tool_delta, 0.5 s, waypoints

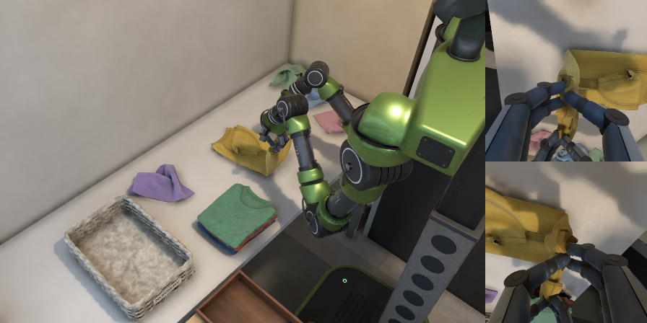R 176 1091 1231, -2 99 -12, 99 0 -17, 0, tips 0 -4 141, 12 8 144, -12 6 144. L 119 1091 1144, 9 99 12, -83 1 55, 0, tips 0 5 141, 12 -8 144, -12 -8 144. Base. Camera 2050, 1 72 70, 100 -1 0

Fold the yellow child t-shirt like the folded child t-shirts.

R524445495497497500500t500520488i500481491m500483491 L500560497505500499500t500480488i500519490m500517491 B500500500
